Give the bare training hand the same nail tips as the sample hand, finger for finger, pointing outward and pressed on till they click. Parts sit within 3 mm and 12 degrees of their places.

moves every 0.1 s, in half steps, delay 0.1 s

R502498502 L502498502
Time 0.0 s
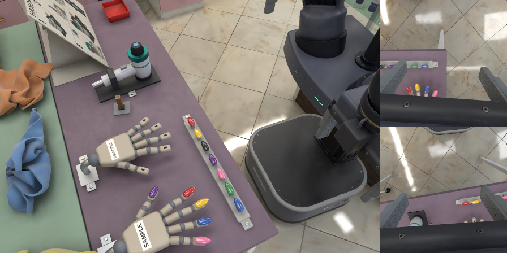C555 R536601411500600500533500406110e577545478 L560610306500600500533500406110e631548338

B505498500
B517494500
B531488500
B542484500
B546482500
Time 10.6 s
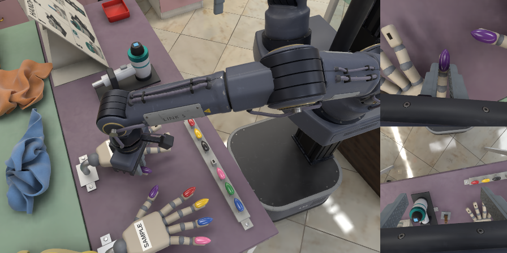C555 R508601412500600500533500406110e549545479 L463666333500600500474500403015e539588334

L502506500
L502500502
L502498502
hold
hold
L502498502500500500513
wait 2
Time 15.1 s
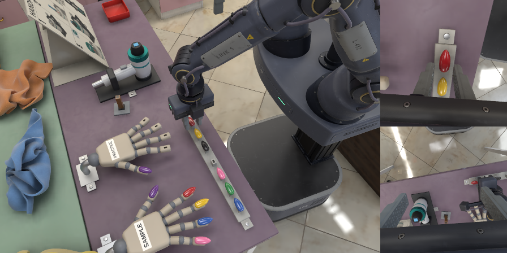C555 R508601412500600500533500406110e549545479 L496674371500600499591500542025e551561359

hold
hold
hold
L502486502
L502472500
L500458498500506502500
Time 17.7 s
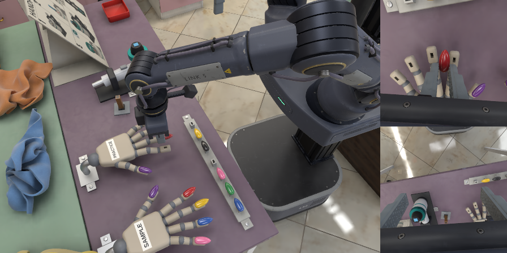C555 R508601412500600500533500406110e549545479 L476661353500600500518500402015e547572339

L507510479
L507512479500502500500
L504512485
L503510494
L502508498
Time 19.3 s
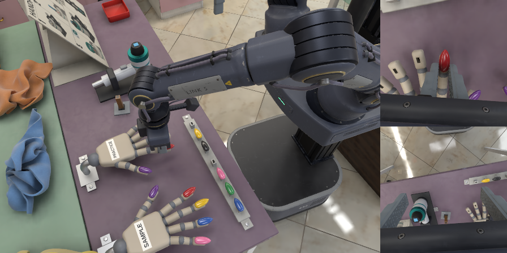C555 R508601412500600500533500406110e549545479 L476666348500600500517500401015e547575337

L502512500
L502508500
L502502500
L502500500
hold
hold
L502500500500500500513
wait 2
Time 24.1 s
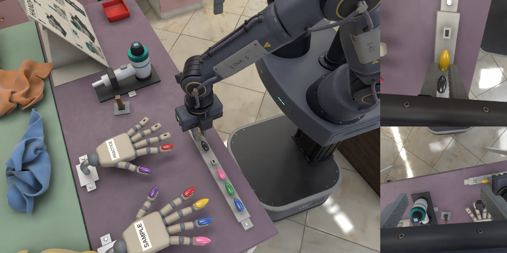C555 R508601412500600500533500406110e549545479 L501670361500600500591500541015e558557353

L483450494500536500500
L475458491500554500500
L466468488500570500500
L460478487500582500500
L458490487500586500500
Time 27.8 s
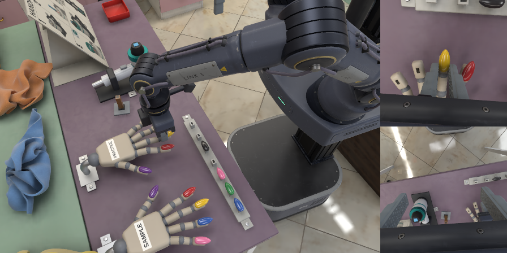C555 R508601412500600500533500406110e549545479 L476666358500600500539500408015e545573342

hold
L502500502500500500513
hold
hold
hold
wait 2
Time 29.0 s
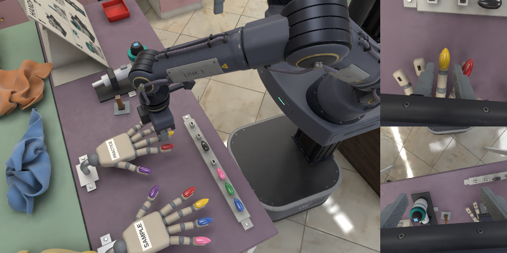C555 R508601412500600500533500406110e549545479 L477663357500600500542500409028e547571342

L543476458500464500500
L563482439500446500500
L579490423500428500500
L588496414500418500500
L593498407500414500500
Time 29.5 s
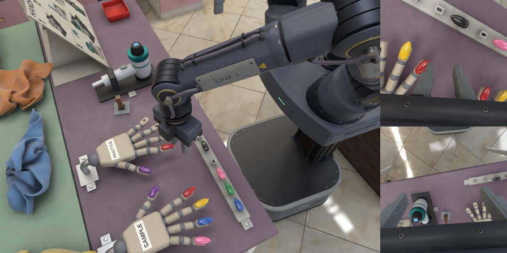C555 R508601412500600500533500406110e549545479 L491659343500600500578500437028e558563339

L595500407500412500500e570472479
L597510407500412500500
L593524409500414500500
L582536419500424500500
L570544432500436498500
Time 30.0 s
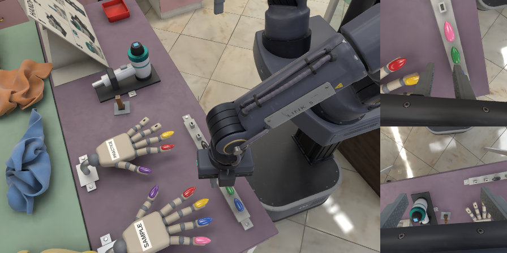C555 R508601412500600500533500406110e549545479 L516663318499600500599501513028e575556334

L550542453500454498500
L531536472498472500500
L515528488498488500500
L506520497
L502510502
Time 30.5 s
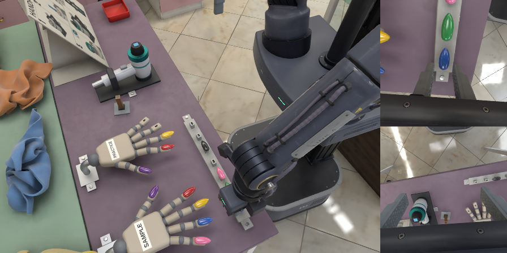C555 R508601412500600500533500406110e549545479 L525673309500600500591500542028e576557331

L500502502
hold
hold
L500498502500500500472
hold
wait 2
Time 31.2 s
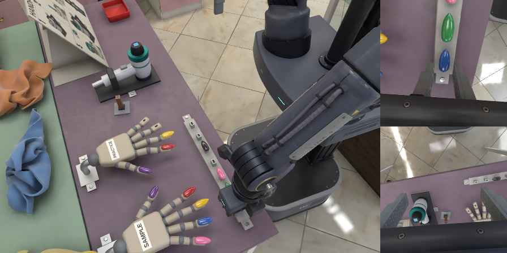C555 R508601412500600500533500406110e549545479 L525674309500600500591500542027e575558330

hold
hold
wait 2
L502486500
L500474502
L493458509500506500500
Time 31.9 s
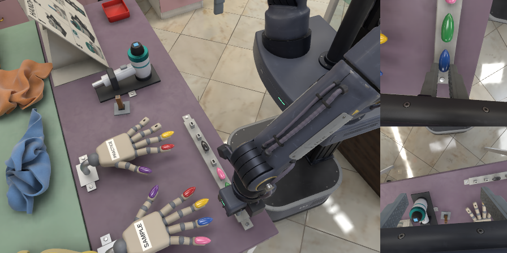C555 R508601412500600500533500406110e549545479 L525673309500600500591500542015e575558331

L484450518500514500500
L468448534500526500500
L452456551500536500500
L434468569500548500500
L424480581500558500500
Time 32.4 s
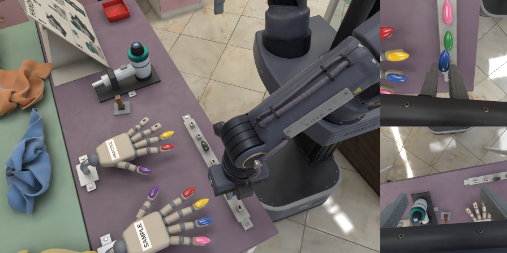C555 R508601412500600500533500406110e549545479 L518661315500600500597500525015e578555334

L417490588500564500500
L413496590500566500500
L413498588500566500500e435532513
L413498590500566502500e433536515
L415500588500564502500
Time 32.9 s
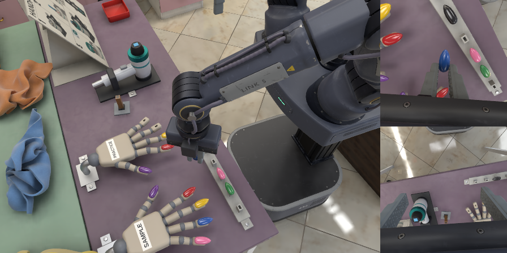C555 R508601412500600500533500406110e549546479 L496658338501600500595499467015e563560338

L420502583500560502500
L429504574500554500500
L443504558500542500500
L463506539500530502500
L477506525500518502500
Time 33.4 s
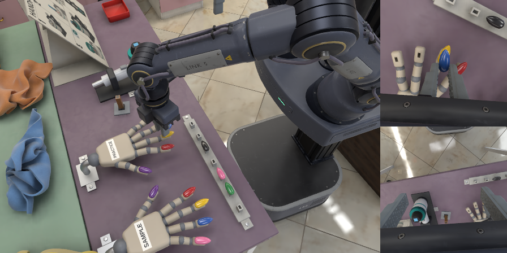C555 R508601412500600500533500406110e549546479 L475659358501600500566499425015e546570345

L491502511500508502500
hold
hold
hold
L495506509500500500500
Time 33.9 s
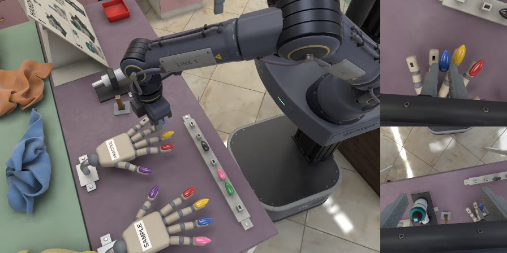C555 R508601412500600500533500406110e549546479 L472660362500600500559500419015e544572347

L488512520
L488514520500502500500
L494512513
L499510506
L500508502
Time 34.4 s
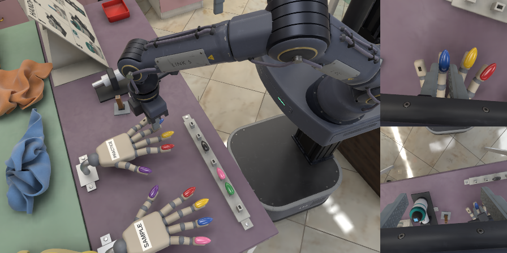C555 R508601412500600500533500406110e549546479 L470664365500600500558500419015e541575349

L502506500
L502506500
L502506502
L502508502
L502508502
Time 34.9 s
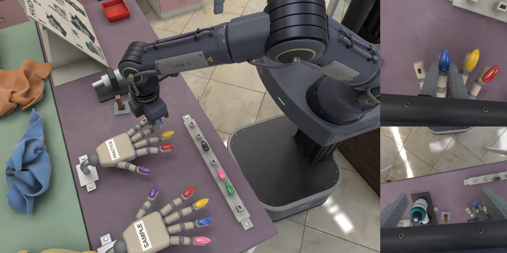C555 R508601412500600500533500406110e549546479 L470665365499600500558500419015e540576349

L502510502
L502514500
L502518500
L502520500
L502518502
hold
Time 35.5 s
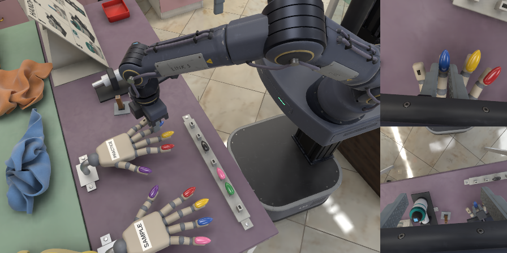C555 R508601412500600500533500406110e549546479 L470666365500600500558500419015e540576349

L502512502
L502506502
L502502502
L502500502
hold
hold
L502500502500500500513
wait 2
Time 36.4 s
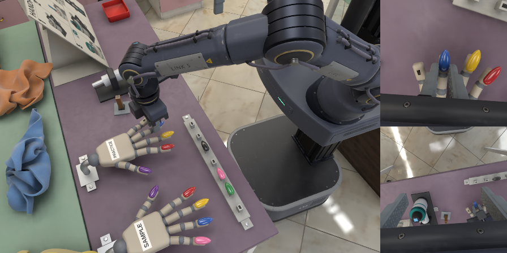C555 R508601412500600500533500406110e549546479 L470666365500600500558500419015e540576349

hold
hold
hold
L502492500
L502482500
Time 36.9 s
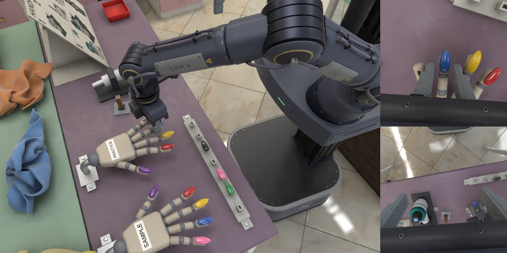C555 R508601412500600500533500406110e549546479 L470667365500600500558500419028e540576349

L507474495500494500500
L518470486500484500500
L541472470500468500500
L564478451500446500500
L584486435500428500500
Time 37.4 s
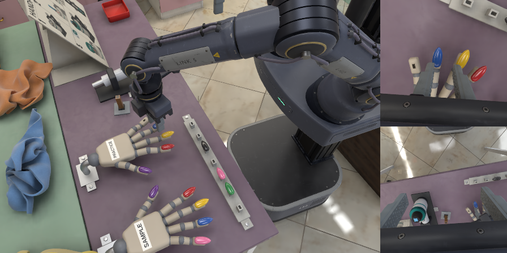C555 R508601412500600500533500406110e549546479 L476660361500600500572500430028e548568346

L595494427500420500500e573450470
L602504420500412500500e575454470
L602516420500412500500e568464479
L601530424500414500500
L592540431500422500500
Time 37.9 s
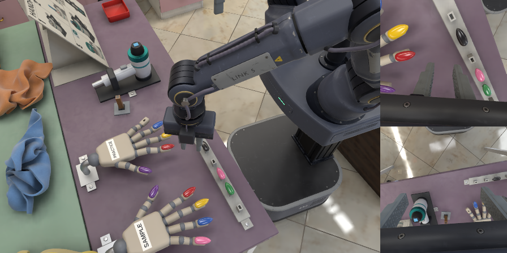C555 R508601412500600500533500406110e549545479 L498661342500600500600500492028e564558341

L574542446500438500500
L552542463500458498500
L528534480500478500500
L511526492500490500500
L504514499
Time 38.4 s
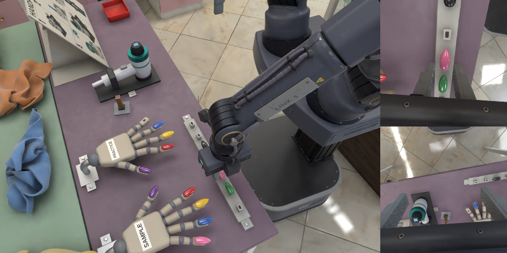C555 R508601412500600500533500406110e549546479 L515672330500600500591500541028e569556338

L500506502
hold
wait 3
L500498502500500500472
hold
hold
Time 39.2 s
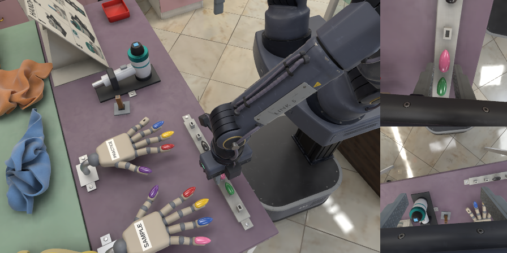C555 R508601412500600500533500406110e549546479 L515674330500600500591500542028e568557338

L502498500
hold
hold
hold
hold
L502486500
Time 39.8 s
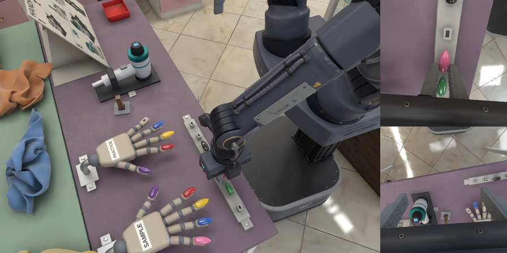C555 R508601412500600500533500406110e549546479 L515674330500600500591500542015e568557338

L500474502500502500500
L489458509500508500500
L473450524500518500500
L445450543498536500500
L419456563498552500500
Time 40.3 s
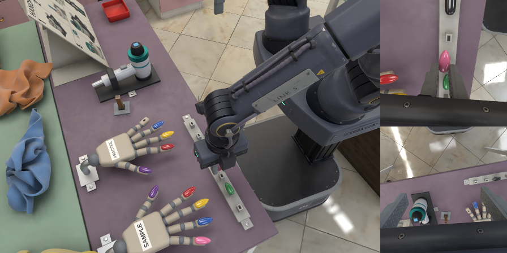C555 R508601412500600500533500406110e549546479 L509663334500600500596500529015e570555340

L401468577500562500500
L392480583500568500500
L390492583500570500500
L392498583500568500500
L399504578500564502500
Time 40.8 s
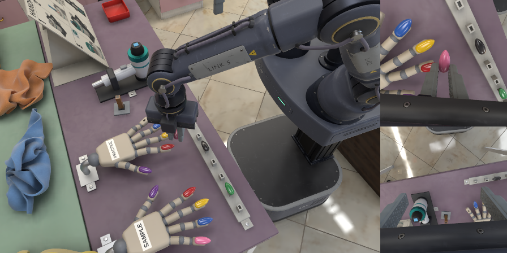C555 R508601412500600500533500406110e549546479 L483659353501600500596499473015e555563346

L410506570500558502500
L434506551500544502500e446554521
L460506531500526502500
L483504512500512502500
hold
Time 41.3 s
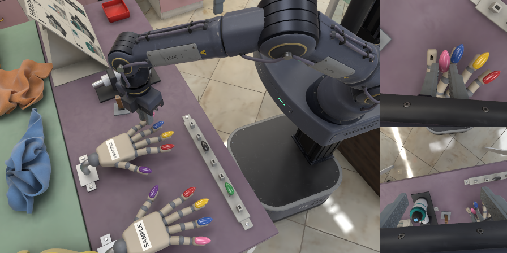C555 R508601412500600500533500406110e549546479 L465661367500600500578500438015e538576353

hold
hold
L493504507
L486510514
L486514516
L491512511
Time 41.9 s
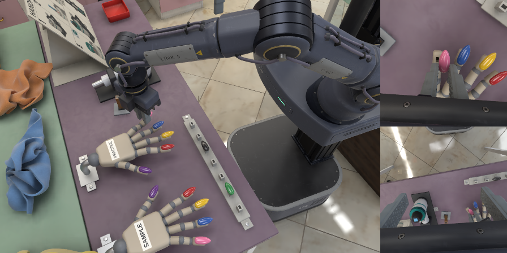C555 R508601412500600500533500406110e549546479 L462662369500600500578500437015e536580355

L497510504
L500506500
L502506500
L502506500
L502506500
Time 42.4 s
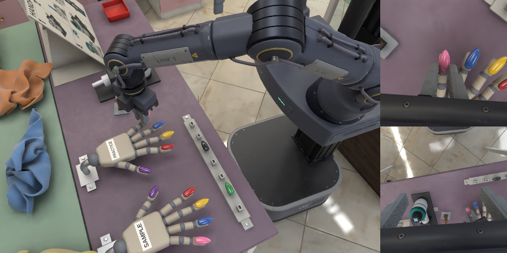C555 R508601412500600500533500406110e549546479 L461665370500600500578500437015e535581355

L502508500
L502508500
L502512500
L502514500
L502518500
L502520500
L502522500
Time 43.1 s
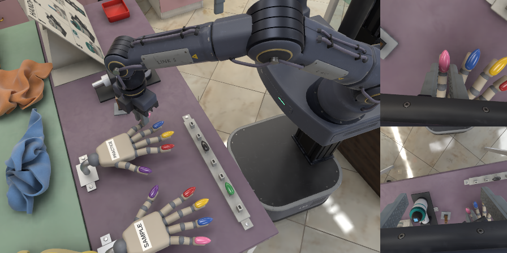C555 R508601412500600500533500406110e549546479 L461665370499600500578500437015e534582355

hold
hold
L502506500
L502502500
L502500500
hold
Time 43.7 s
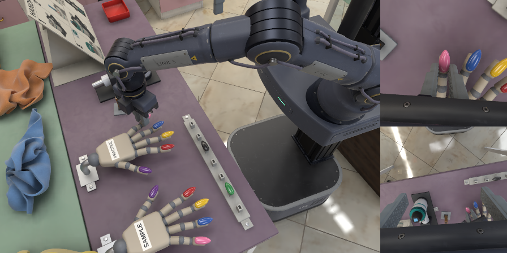C555 R508601412500600500533500406110e549546479 L461666370500600500578500437015e534582355

hold
L502500500500500500517
hold
hold
hold
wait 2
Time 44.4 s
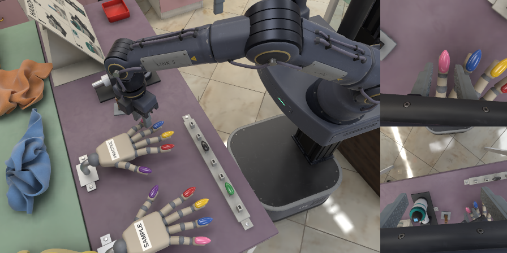C555 R508601412500600500533500406110e549546479 L461667370500600500578500437032e534582355

L502492502
L502480502
L504462501
L507444505
L509428511
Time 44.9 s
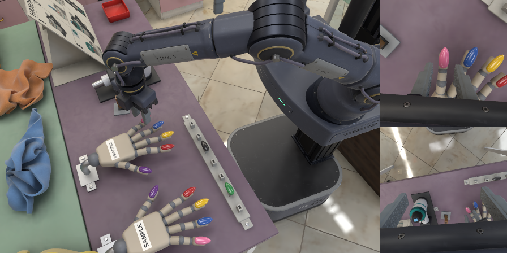C555 R508601412500600500533500406110e549546479 L462659371500600500578500437032e536579356

L514414516
L521414521
L523420525
L523440525
L519460520
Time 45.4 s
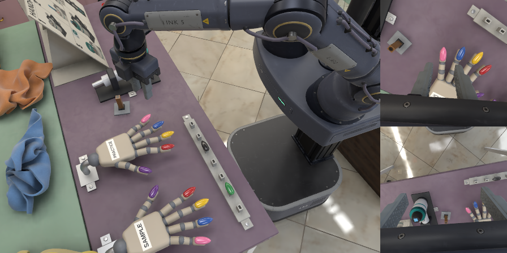C555 R508601412500600500533500406110e549546479 L466640376500600500578500437032e541571358

L512478513
L507492505
L502498502
hold
hold
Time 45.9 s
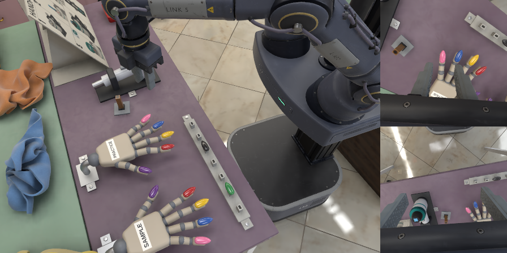C555 R508601412500600500533500406110e549546479 L467636378500600500578500437032e543569359

hold
hold
hold
hold
hold
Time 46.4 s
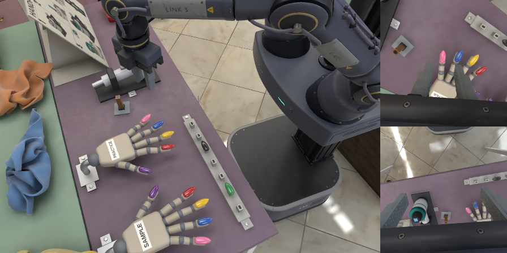C555 R508601412500600500533500406110e549546479 L467636378500600500578500437032e543569359

done
